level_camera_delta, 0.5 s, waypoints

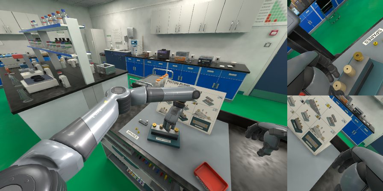R 444 360 223, 0 100 0, 40 0 92, 57, tips 17 10 124, 27 83 125, 6 84 125, -16 84 121. L 154 461 403, 6 100 6, 62 -9 78, 28, tips 16 -25 124, 26 -69 124, 6 -69 124, -13 -40 67. Base. Camera 584, 0 52 85, 100 0 0

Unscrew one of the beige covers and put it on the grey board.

R500500500t500500500i500501500m500500500r500500500 L500508500500500500489t500494499i500505500m500507500r500500500 B500500500
